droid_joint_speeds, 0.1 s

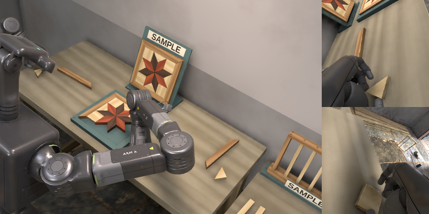R joints 115 43 -107 111 -72 115 21, 395 -257 27, 3 -3 -100, -68 -73 0, 33, tips 15 13 109, 15 80 110, 6 44 74, -10 41 66, -22 39 60. L joints 68 84 -53 93 118 -74 -59, 449 428 23, 0 0 -100, -45 89 0, 25, tips 16 -19 106, 16 -75 108, 6 -43 74, -9 -40 66, -21 -39 59. Torso joints 166. Base. Camera -311 -770 1074, 62 41 -67, 63 -77 10

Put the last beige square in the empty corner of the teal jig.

[-0.13, -0.01, -0.05, -0.02, -0.14, -0.10, -0.01, 0.65, 0.000, 0.000, 0.000, 0.000, 0.000, 0.000, 0.000, 0.000, 0.000, 0.000, 0.000, 0.000, 0.000, 0.000, 0.000, 0.00, 0.00, 0.00, 0.00, 0.00, 0.00, 0.01, 0.73, 0.000, 0.000, 0.000, 0.000, 0.000, 0.000, 0.000, 0.000, 0.000, 0.000, 0.000, 0.000, 0.000, 0.000, 0.000, 0.000, 0.000, 0.000, 0.00]
